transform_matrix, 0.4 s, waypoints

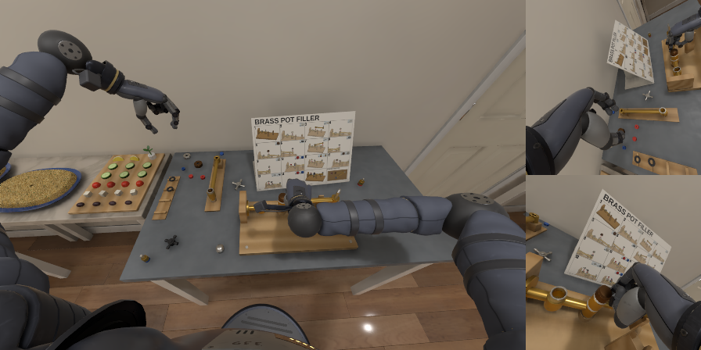R 494 -15 111, 33 9 -94, 94 -2 33, 0, tips 21 44 80, 16 56 127, 6 44 75, -10 40 66, -22 39 60. L 541 382 320, 0 0 -100, -71 71 0, 39, tips 15 -19 124, 24 -74 125, 6 -74 125, -10 -40 66, -21 -39 60. Base. Camera 131 15 608, 67 11 -74, 16 -99 0
right matrix: -0.012 0.943 0.333 0.494 0.996 -0.018 0.087 -0.015 0.088 0.333 -0.939 0.111; gripper: 0.000; thumb: 0.021 0.044 0.080; index: 0.016 0.056 0.127; middle: 0.006 0.044 0.075; ring: -0.010 0.040 0.066; little: -0.022 0.039 0.060
left matrix: -0.708 -0.706 -0.002 0.541 -0.706 0.708 -0.002 0.382 0.002 0.000 -1.000 0.320; gripper: 0.039; thumb: 0.015 -0.019 0.124; index: 0.024 -0.074 0.125; middle: 0.006 -0.074 0.125; ring: -0.010 -0.040 0.066; little: -0.021 -0.039 0.060
base: 0.000 0.000 0.000

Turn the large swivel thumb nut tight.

right matrix: -0.016 0.944 0.331 0.469 0.996 -0.014 0.090 -0.005 0.089 0.331 -0.939 0.111; thumb: 0.022 0.045 0.081; index: 0.017 0.047 0.124
left matrix: -0.708 -0.706 0.000 0.539 -0.706 0.708 0.000 0.380 0.000 0.000 -1.000 0.321; gripper: 0.040
